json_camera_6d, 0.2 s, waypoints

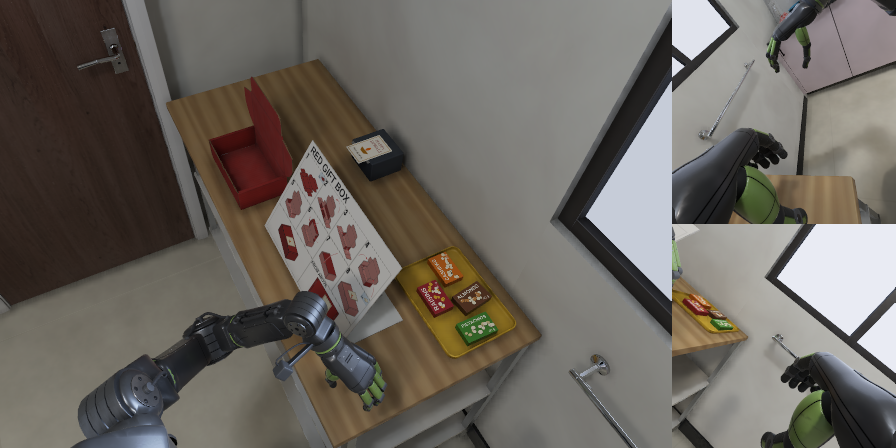R 194 530 910, 33 28 90, 66 -75 -1, 66, tips 15 6 124, 21 87 125, 4 87 125, -12 88 121, -27 90 109. L 29 336 1063, 1 63 77, -85 -40 35, 66, tips 15 -6 125, 21 -87 125, 4 -87 125, -13 -88 121, -27 -87 109. Base. Camera 1188, 3 -61 -79
{"right": {"position": [0.194, 0.530, 0.910], "rotation": [-0.671, -0.601, 0.434, 0.664, -0.747, -0.008], "gripper": 0.066, "thumb": [0.015, 0.006, 0.124], "index": [0.021, 0.087, 0.125], "middle": [0.004, 0.087, 0.125], "ring": [-0.012, 0.088, 0.121], "little": [-0.027, 0.090, 0.109]}, "left": {"position": [0.029, 0.336, 1.063], "rotation": [-0.532, 0.661, -0.530, -0.847, -0.404, 0.346], "gripper": 0.066, "thumb": [0.015, -0.006, 0.125], "index": [0.021, -0.087, 0.125], "middle": [0.004, -0.087, 0.125], "ring": [-0.013, -0.088, 0.121], "little": [-0.027, -0.087, 0.109]}, "base": [0.000, 0.000, 0.000]}

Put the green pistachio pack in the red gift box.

{"right": {"position": [0.194, 0.529, 0.910], "rotation": [-0.671, -0.600, 0.435, 0.664, -0.748, -0.008], "gripper": 0.066, "thumb": [0.015, 0.006, 0.124], "index": [0.021, 0.087, 0.125], "middle": [0.004, 0.087, 0.125], "ring": [-0.012, 0.088, 0.121], "little": [-0.028, 0.090, 0.109]}, "left": {"position": [0.029, 0.336, 1.063], "rotation": [-0.532, 0.660, -0.530, -0.847, -0.403, 0.347], "gripper": 0.066, "thumb": [0.015, -0.006, 0.125], "index": [0.021, -0.087, 0.125], "middle": [0.004, -0.087, 0.125], "ring": [-0.013, -0.088, 0.121], "little": [-0.027, -0.087, 0.109]}, "base": [0.001, -0.021, 0.000]}
